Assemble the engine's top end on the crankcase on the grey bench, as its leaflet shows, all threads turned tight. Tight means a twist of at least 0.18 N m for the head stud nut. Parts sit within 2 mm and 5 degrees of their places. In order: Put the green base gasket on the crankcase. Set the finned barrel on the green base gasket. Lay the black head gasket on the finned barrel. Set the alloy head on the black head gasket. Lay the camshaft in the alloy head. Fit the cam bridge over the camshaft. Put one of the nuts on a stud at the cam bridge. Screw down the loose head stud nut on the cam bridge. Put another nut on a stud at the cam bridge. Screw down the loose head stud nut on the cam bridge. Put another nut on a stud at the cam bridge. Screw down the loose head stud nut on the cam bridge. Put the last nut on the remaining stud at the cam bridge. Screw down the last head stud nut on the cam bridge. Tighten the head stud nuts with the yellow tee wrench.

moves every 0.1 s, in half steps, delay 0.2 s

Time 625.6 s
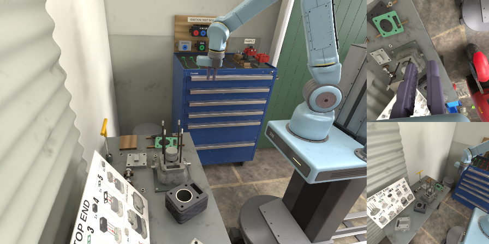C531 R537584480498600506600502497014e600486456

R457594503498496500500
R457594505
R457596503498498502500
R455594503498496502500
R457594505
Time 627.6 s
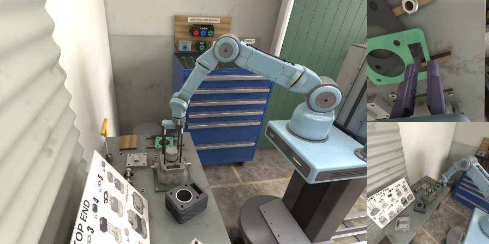C531 R503664483499600501600501506014e547547471

R502522498500500500486
R498512500
R494502501
hold
hold
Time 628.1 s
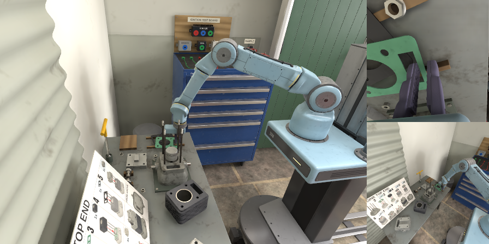C531 R504670483500600501600500505001e546551471

hold
hold
hold
R500494500
R502490498500502500508
R508488497
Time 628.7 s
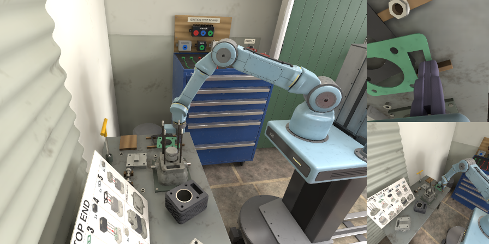C531 R504669483500600501600500505000e546550471

R515490496500500502500
R512494497
hold
hold
R500508500
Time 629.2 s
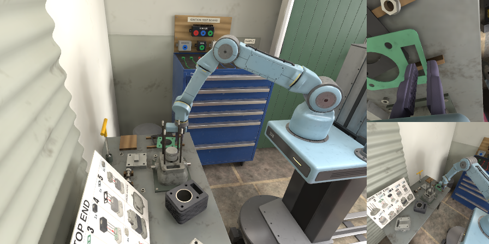C531 R506667482499600501600501504014e547547471

R500514500
R500516500
R498514500500500500486
R496508500
R496504500
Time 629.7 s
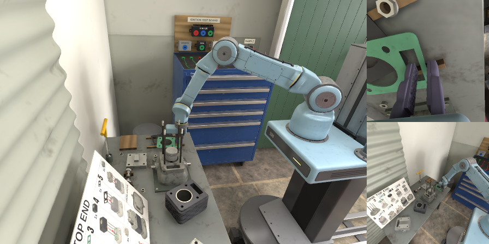C531 R506670482499600501600501504013e546550471

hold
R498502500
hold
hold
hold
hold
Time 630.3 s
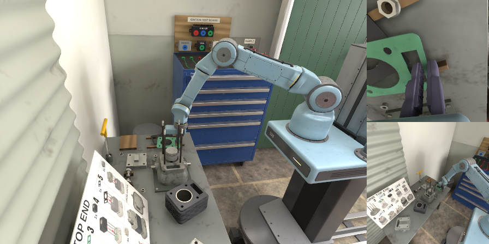C531 R505671482499600501600501504006e546550471

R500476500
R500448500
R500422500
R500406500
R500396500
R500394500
